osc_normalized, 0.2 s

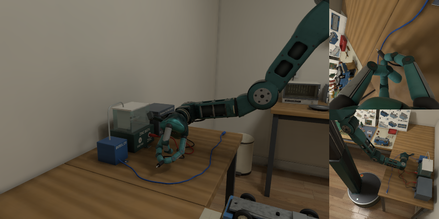R 535 134 48, 17 72 -67, -16 -66 -74, 16, tips 0 29 106, 9 5 150, -9 5 149. Base. Camera 373 749 354, 24 -94 -23, -97 -25 -1

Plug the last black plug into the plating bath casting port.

[0.070, 0.014, 0.024, -0.014, -0.060, -0.097, 0.99, 0.000, 0.000, 0.000, 0.000, 0.000, 0.000, 0.000, 0.000, 0.000, 0.000, 0.000, 0.000]
